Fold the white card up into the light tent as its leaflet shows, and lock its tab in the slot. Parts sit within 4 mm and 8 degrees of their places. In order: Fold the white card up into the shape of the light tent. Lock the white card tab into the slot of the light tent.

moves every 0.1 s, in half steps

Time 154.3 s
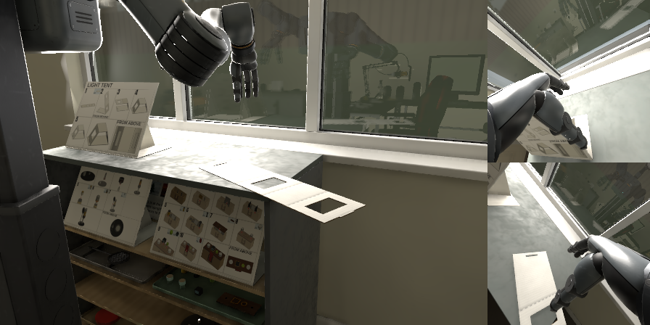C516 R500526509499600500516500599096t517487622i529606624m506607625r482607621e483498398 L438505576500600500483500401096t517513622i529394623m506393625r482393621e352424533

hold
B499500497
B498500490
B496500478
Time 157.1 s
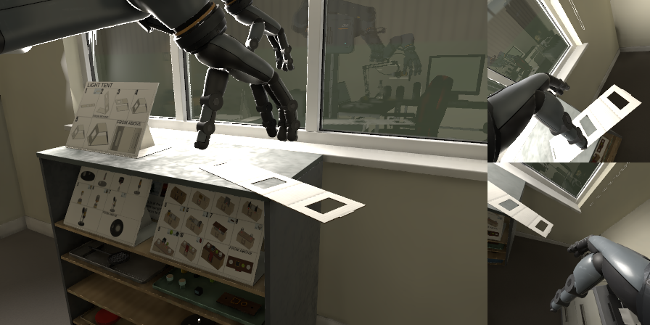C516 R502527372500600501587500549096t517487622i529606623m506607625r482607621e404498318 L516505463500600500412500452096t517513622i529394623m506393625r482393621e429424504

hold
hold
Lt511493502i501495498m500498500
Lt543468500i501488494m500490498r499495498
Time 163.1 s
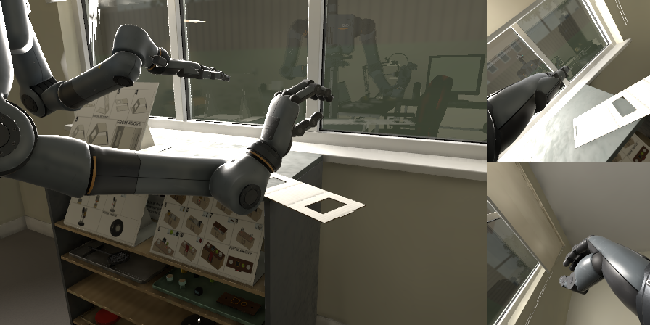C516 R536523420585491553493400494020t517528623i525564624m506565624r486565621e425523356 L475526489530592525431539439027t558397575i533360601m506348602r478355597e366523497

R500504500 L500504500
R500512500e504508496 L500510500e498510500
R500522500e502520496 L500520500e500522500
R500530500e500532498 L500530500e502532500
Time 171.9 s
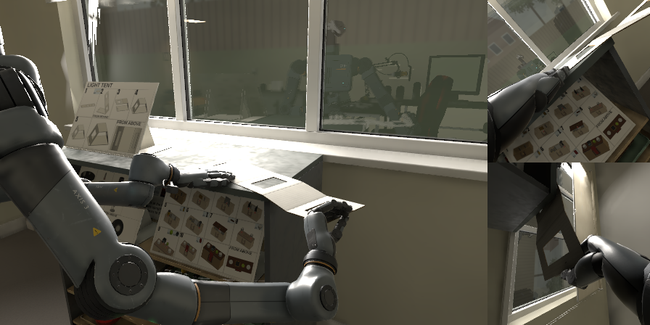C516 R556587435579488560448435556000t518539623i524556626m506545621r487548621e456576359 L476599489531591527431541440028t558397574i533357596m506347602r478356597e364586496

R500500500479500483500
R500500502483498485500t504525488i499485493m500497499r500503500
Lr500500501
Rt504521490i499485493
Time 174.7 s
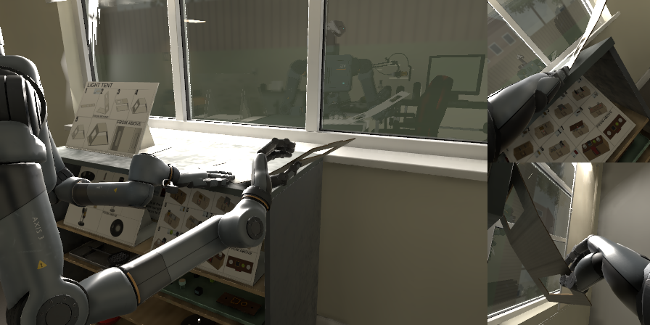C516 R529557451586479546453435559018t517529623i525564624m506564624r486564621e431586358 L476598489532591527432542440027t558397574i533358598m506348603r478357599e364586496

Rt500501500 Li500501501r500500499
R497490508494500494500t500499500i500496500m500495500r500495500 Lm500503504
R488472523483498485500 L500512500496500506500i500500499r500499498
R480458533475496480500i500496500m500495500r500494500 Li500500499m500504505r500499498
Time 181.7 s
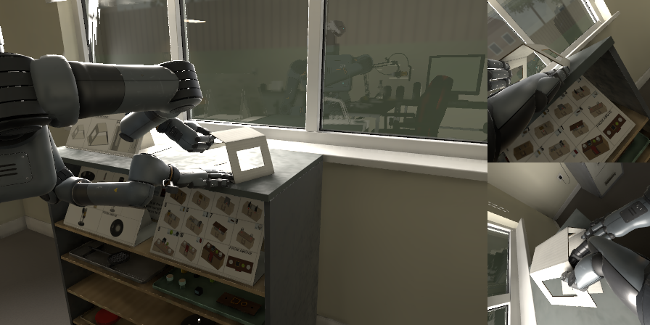C516 R476559522570524567547555431000t517536622i524551624m506548623r487547621e469514433 L476599489531591527432541440029t558397574i533357596m506347602r478355596e364586496

R500518500471500480500
R500516500470500478500 Li500503502m500505505
R502514498470500478500
R504512498471500480500e477516516
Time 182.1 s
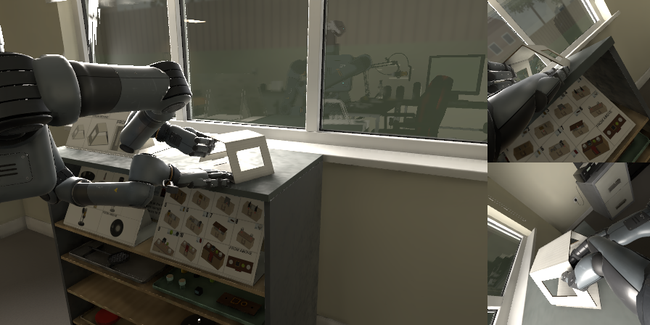C516 R477562522575526561554530421000t517536622i524551624m506548623r487547621e462515438 L476599489531591527431541440028t558397574i533358596m506347601r478355596e364586496

R502506498481500485500e486514507
R502504498 Li500501502
hold
Li500502503r500501501
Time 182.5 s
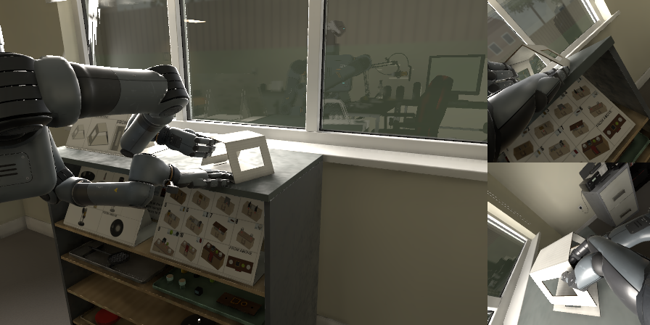C516 R477563521576526560555523420000t517536622i524551624m506548623r487547621e461517439 L476599489531591527431541440029t558397574i533357596m506347601r478356596e364586496

Rm500491494 Li500503504
hold
R500502500498500500500 Lm500506506
R500502498
Li500502502
Lr500501501
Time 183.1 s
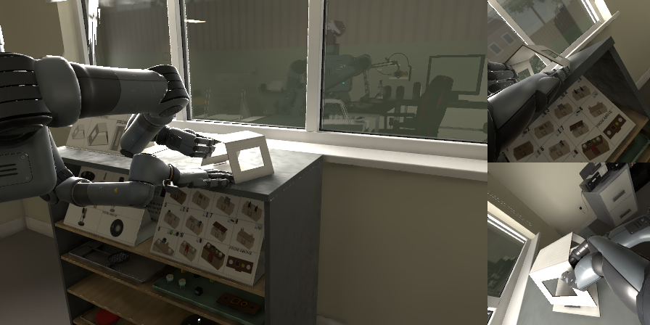C516 R477563521576526560555523420000t517536622i524551624m506548623r487547621e461517439 L476599489531591527432541440028t558397574i533357597m506347601r478356597e364586496

Li500502502
Li500503503
R500502502
R498504504496500496500
R496506504494500494500 Lr500501502
R496508504494500496500
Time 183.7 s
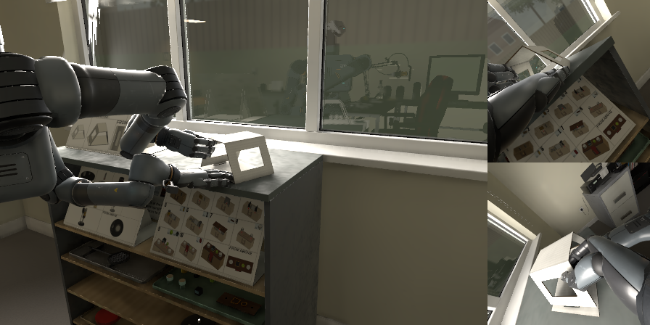C516 R476564522576526559556520419000t517536622i524551624m506548623r487547621e459518440 L476599489531591527432541440028t558397574i533358597m506347601r478356597e364586496

R498508504496500498500 Lr500501501
R498506502 Lr500501501
R500504502498500498500t502524490
R500504500
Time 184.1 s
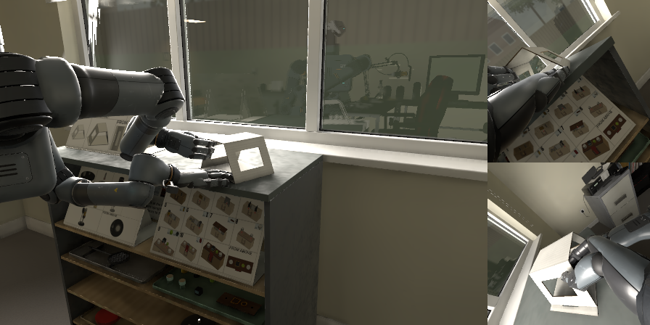C516 R476565522577526558556517419000t517536622i524551624m506548623r487547621e458518441 L476599489531591527432541440028t558397574i533358597m506347602r478356597e364586496

hold
Li500502502
Lm500505506
R502500500500500500500
Li500502503
Lr500501501
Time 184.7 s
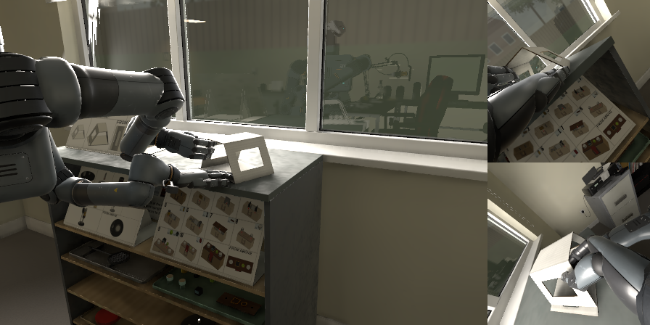C516 R476565522577526558556517419000t517536622i524551624m506548623r487547621e458518441 L476599489531591527432541440028t558397574i533357596m506347602r478356597e364586496

Lm500505505
Rt502517494i499487495m500493496 Li500502502
Rt500505499i500496499m500498499
R500502502t500499500i500501500m500501500r500501500
Rt500499500m500501500r500502500
Rt500499499i500502499m500502499r500503500
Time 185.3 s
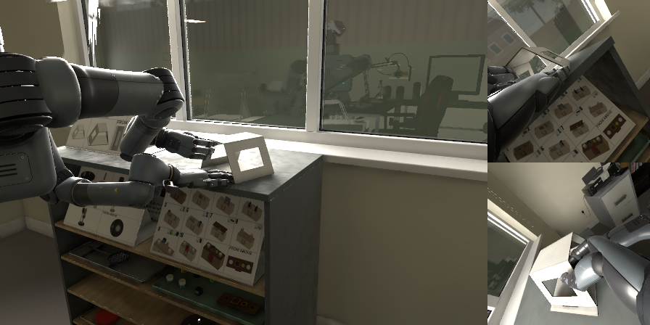C516 R476565522577526558556517419001t517534623i524553624m506549624r487548621e457518441 L476599489531591527432541440028t558397574i533357596m506347601r478356597e364586496

Rt500498499i500502499m500502499r500503500 Lr500501501
Rt500494500i501508500m500509500r499507500
Rt500492501i501510501m500513502r499513500
Rt500495501r499510500
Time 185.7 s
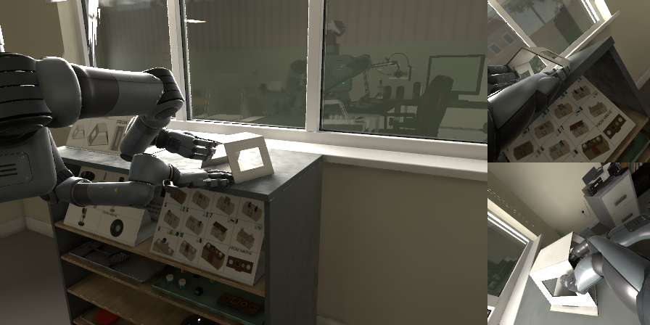C516 R476565522577526558556517419014t517529623i525561624m506558623r487556621e457518441 L476599489531591527431541440028t558397574i533357596m506347601r478356597e364586496

Rt500500501m500506501r499508500
R502500500
Rm500501500
Rm500501500r500501500
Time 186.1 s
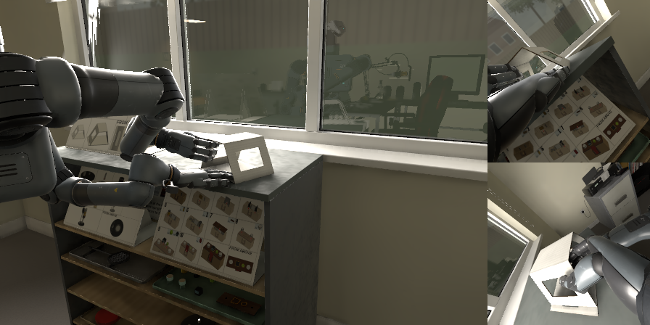C516 R476565522577526558556517419019t517529624i525564625m506564624r486564621e458518441 L476599489531591527431541440028t558397574i533357596m506347601r478356597e364586496

hold
hold
R485500487500496500500 Li500503503
R470498476500494502500
R466492470500492502500 L500504500
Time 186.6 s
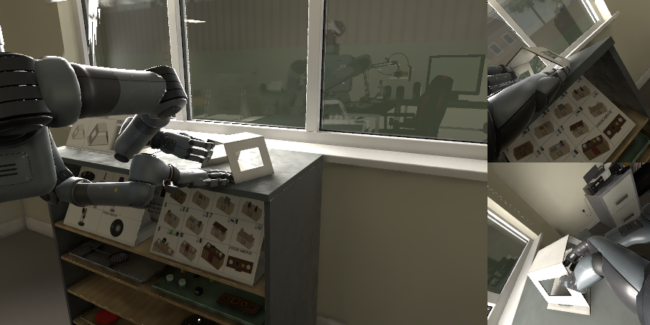C516 R472564519575526561558518421019t517529624i525564625m506565624r486565621e460518440 L476599489531591527431541440028t558397574i533358596m506347601r478356597e364586496

R470482474500492502500 L500498500
R477462480504490504500e521454486 L500488502
R483440485511490507500e519422485 L496480502
R487426489513490511500e515406481 L486474505i500500501r500499499
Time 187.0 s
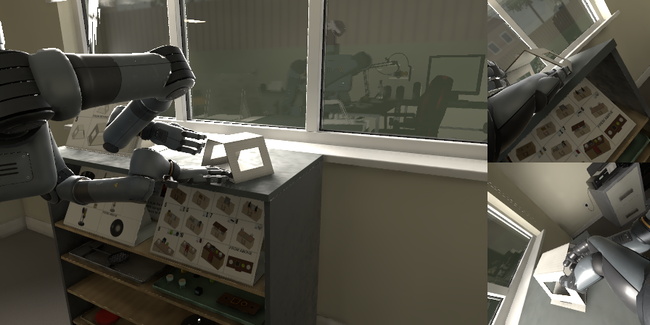C516 R467555515569526568563524426019t517529624i525564625m506565624r486565621e464508437 L476596489530592526431540440025t558397574i533360599m506352606r478356598e365586496

R489422489513488513500e512404473 L472474508i500498498m500498498
R493424488513488513500e510402465 L456478499m500496496
R497428488513488517500e507406459 L441482482m500496496
R501432488515490519500e513420451 L429482467i500499499
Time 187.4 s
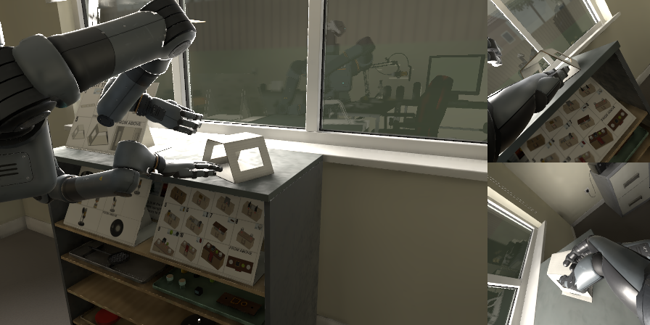C516 R465539512559526576566538436019t517529624i525564625m506565624r486565621e466487430 L465591487530592526431539440028t558397574i533358597m506348602r478356597e358586497

R503432486518490521500e524446442 L423484457m500499499
R505434486518488521500e532466438 L421486453
R505440488515488519500e532478442 L425488457
R504462494511494511500 L452492473
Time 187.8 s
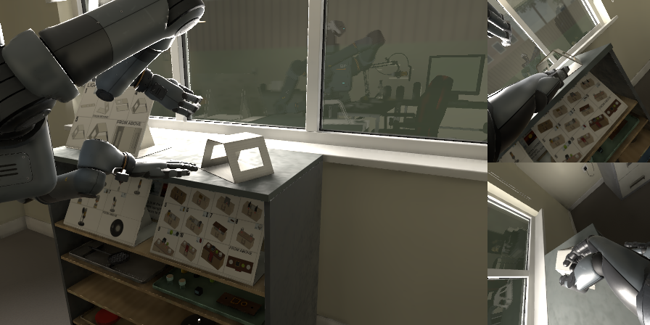C516 R466526510549524584564555446019t517529624i525564625m506565624r486565621e472478417 L449588478530592526431539440028t558397574i533357597m506347602r478356597e346585495

R500488498504498504500
R500500502
hold
hold
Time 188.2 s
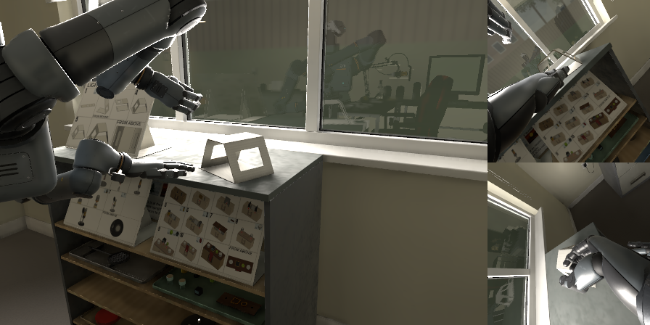C516 R466525510549524584564556447019t517529624i525564625m506565624r486565621e473478415 L448588478529592526431539439028t558397574i533357597m506347602r478356597e344585494

hold
L500500498
R500500500 L500500498
hold
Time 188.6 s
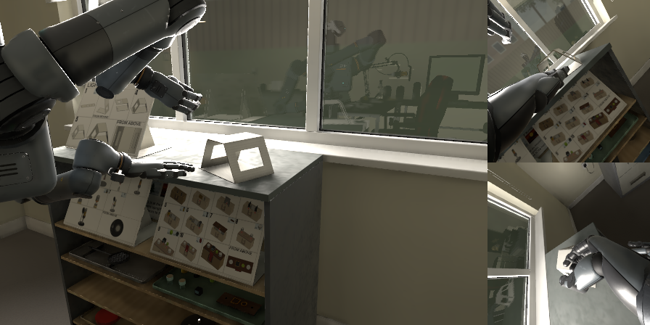C516 R466525510549524584564556447019t517529624i525564625m506565624r486565621e473478415 L448588478529592526431539439028t558397574i533357597m506347602r478356597e345585494

hold
hold
hold
hold
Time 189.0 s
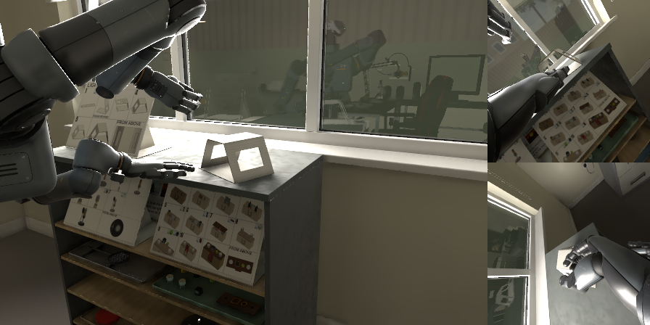C516 R466525510549524584564556447019t517529624i525564625m506565624r486565621e473477415 L448588478529592526431539439028t558397574i533357597m506347602r478356597e345585494

hold
hold
hold
hold
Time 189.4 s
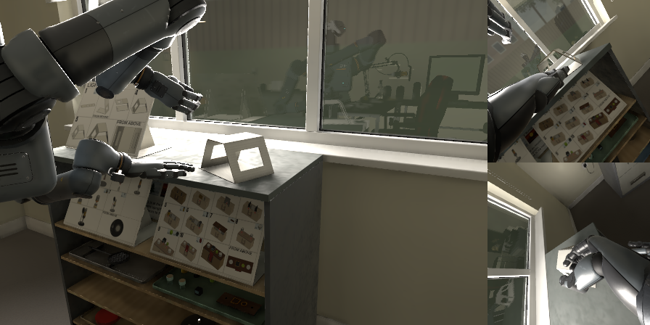C516 R466525510549524584564556447019t517529624i525564625m506565624r486565621e473477415 L448588478529592526431539439028t558397574i533357597m506347602r478356597e345585494

done
